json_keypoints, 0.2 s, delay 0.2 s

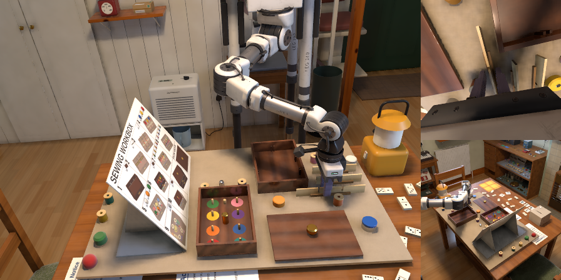R 782 75 47, 0 0 -100, -100 0 0, 22. Base. Camera 1575 -206 789, -83 -5 -56, 0 100 -9
{"arm": {"points": [781.7, 74.4, 166.9, 803.0, 74.5, 46.9, 761.1, 74.5, 46.8]}, "base": [0.0, 0.0, 0.000]}

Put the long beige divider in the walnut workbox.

{"arm": {"points": [781.6, 74.4, 167.0, 791.9, 74.5, 47.0, 771.9, 74.6, 47.0]}}
